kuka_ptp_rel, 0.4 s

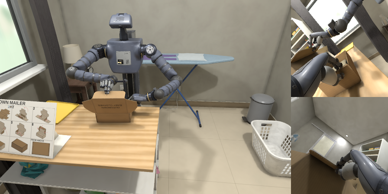R joints 74 23 -99 113 -30 -90 98, 594 -2 229, 89 5 -45, 45 2 89, 0, tips 16 40 124, 23 53 126, 8 53 124, -10 43 56, -22 42 51. L joints 27 43 -33 95 117 -64 -74, 477 120 74, 3 -58 -81, -5 81 -59, 7, tips 16 -35 123, 24 -56 126, 7 -56 125, -10 -42 56, -22 -42 51. Torso joints 621. Base. Camera 1597 385 745, -87 -13 -47, -12 99 -3

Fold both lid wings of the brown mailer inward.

R: PTP_REL {A1 -0.88, A2 -0.48, A3 -1.26, A4 -2.97, A5 -1.66, A6 1.42, A7 2.23}
R: SET_index({index_x -0.2, index_y 0.4, index_z 1.1})
L: PTP_REL {A1 -0.10, A2 0.11, A3 0.07, A4 0.19, A5 0.03, A6 0.06, A7 0.03}
L: GRIP(0.0)
